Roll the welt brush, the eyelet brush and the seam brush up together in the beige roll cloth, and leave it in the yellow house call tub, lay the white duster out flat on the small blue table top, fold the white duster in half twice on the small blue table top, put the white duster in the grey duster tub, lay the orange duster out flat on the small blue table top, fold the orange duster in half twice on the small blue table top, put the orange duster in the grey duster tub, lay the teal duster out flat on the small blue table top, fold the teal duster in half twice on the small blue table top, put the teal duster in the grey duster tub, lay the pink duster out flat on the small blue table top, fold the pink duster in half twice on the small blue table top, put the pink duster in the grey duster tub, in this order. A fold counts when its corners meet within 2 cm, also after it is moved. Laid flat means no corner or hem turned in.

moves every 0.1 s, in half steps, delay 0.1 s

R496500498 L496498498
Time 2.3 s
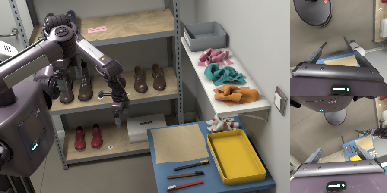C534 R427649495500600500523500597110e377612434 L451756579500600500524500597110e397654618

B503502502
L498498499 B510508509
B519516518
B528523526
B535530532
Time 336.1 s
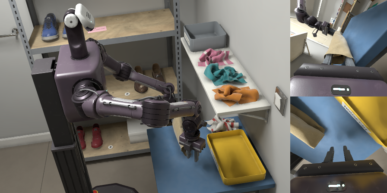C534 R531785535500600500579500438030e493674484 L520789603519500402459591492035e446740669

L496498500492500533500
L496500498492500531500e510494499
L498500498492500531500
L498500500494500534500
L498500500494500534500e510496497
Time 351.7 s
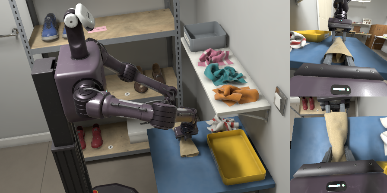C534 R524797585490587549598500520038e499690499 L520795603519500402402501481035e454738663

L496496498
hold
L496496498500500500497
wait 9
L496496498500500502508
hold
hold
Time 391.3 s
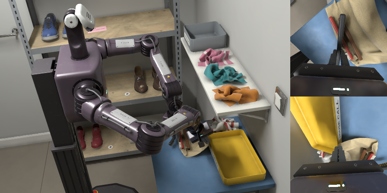C534 R551781558539586532411544490002e487695475 L515789581500600499586500449013e489687643

R498502504 L534488498497472494500
R498502502500498498500 L536492498495468493500
R498504502 L534496498493466491500
L534498498493466491500
R496502502 L532502498491466493500
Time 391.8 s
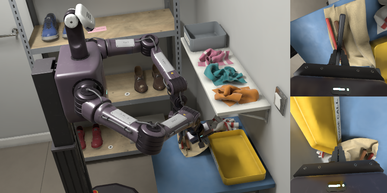C534 R551782558539586533411544489002e487695475 L525787580507600496597492476013e488689643

R496502502 L530506498489466495500
R496502502 L530510498489468495500e498514502
R496500502 L527512497491470493500
L516514498495482495500
L506516499496492498500
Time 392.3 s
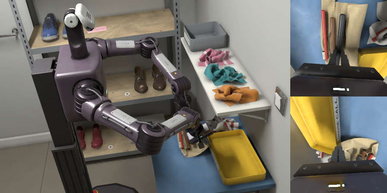C534 R551783558539586533411544489002e487695475 L534790579514598490599486506013e488693644

L500518500
L498520502
L498516500
L498510500
L498504502
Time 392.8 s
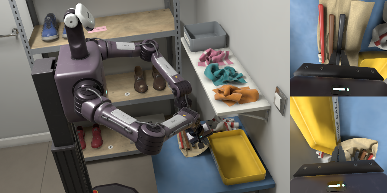C534 R551783558539586533411544489002e487695475 L534795579515598489599485508013e487696643

hold
hold
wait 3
R498498504
hold
hold
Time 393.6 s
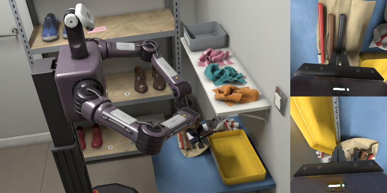C534 R551783558539586533411544489002e487696475 L534796579515598489599485508013e487696643

hold
L498498502500500500492
hold
L498498502500500500507
hold
L496498502500500500510
hold
L498500502
hold
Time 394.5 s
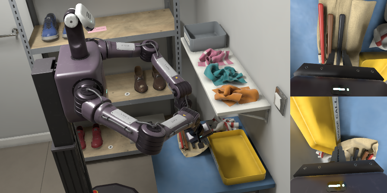C534 R551783558539586533411544489002e487696475 L534796579515598489599486508023e487696643

hold
hold
hold
L498498502500500500495
hold
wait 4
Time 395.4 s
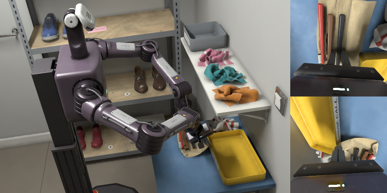C534 R551783558539586533411544489002e487696475 L534796579515598490599486508018e487696643

L498496502
L496490502
L496482504
L496478504
L496478504
L491478505502500502500
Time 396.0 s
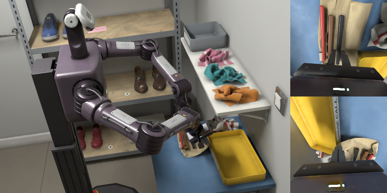C534 R551783558539586533411544489002e487696475 L534791579515598490599486508018e487694645

L485478510504500504500
L477480521505502507503
L468482534509504509500
L459490541511504511500
L457500543509504513500
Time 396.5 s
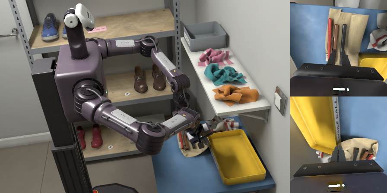C534 R551783558539586533411544489002e487696475 L527787586508600496600492505018e487691648

L459508539507504513504e499498510
L466512532507504511500e500498504
L475508521
L489502509502502502500
hold
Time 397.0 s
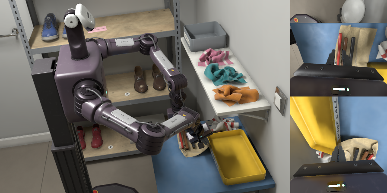C534 R551783558539586533411544489002e487696475 L520789593500600500600500502022e486690651

hold
L498500502
hold
hold
L498500502
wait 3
L496500514500498500500
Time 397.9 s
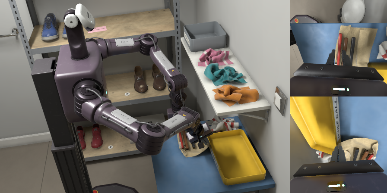C534 R551783558539586533411544489002e487696475 L520789593500600500600500502022e487691651

L497502528
L497506540498498500500
L496508548
L497508546500498500500
L496508538
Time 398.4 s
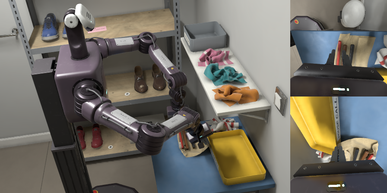C534 R551783558539586533411544489002e487696475 L520791602500600500600500504022e484691659

L497512524
L499514512
L498516504
L498516504
L498512504
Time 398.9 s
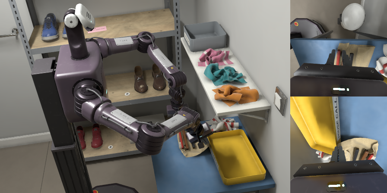C534 R551783558539586533411544489002e487696475 L520795606499600500600501504022e483693661

L498508502
hold
L498508504
hold
hold
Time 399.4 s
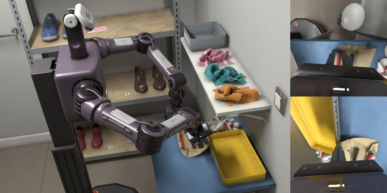C534 R551783558539586533411544489002e487696475 L520797607500600500600500504022e483694661

hold
L496498500
L496498500
L496496498
hold
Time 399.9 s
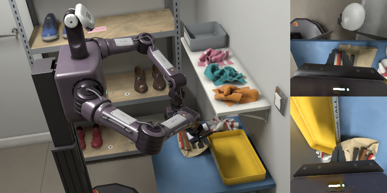C534 R551783558539586533411544489002e487696475 L519797606500600500600500504022e483694661

L498498500
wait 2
L500500502500500498493
L502500504
L502500504
hold
